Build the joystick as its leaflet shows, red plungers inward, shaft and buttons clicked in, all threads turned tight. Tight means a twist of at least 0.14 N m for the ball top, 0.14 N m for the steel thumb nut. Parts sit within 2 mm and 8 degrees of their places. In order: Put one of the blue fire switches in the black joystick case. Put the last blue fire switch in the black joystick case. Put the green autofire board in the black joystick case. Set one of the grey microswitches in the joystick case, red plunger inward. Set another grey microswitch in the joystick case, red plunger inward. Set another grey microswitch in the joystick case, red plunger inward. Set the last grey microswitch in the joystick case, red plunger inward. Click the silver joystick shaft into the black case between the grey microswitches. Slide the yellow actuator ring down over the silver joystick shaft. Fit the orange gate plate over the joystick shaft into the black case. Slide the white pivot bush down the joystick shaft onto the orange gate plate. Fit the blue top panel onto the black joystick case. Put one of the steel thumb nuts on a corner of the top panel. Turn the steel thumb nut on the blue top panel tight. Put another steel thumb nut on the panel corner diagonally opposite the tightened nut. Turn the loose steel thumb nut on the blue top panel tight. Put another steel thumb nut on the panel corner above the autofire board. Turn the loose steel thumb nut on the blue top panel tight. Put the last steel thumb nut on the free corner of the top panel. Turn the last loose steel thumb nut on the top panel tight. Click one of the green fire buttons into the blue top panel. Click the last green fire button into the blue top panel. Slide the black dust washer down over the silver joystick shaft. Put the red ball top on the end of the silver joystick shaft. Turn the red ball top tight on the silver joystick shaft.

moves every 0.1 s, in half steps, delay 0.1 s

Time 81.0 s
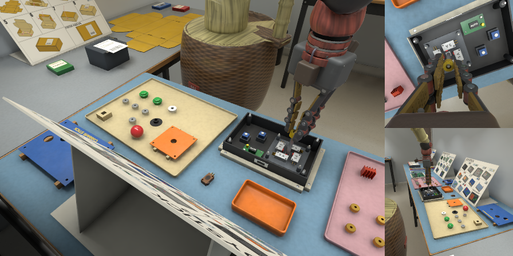C542 R554590351500600501440499580017e539449427

R500536502
R500554502
R500554502
R501546504
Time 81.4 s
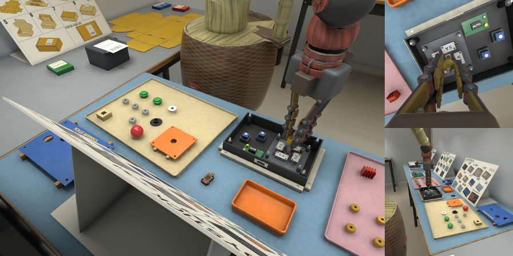C542 R554596351500600501440499580017e539452423

R501532504
R501514504
R499502504
hold
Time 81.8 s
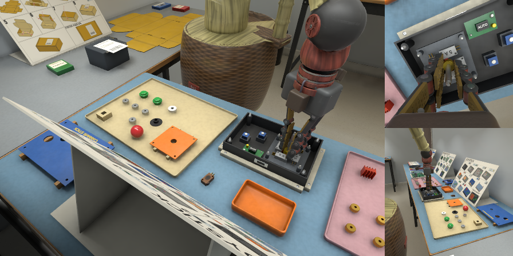C542 R554604351500600501440499580017e540456419

hold
R500498502500500500510
R500498502500500500509
hold
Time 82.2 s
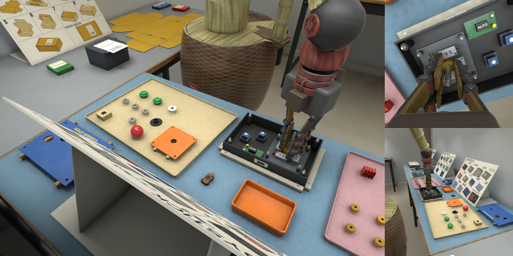C542 R554604351500600501440499580017e540456419

hold
hold
hold
hold
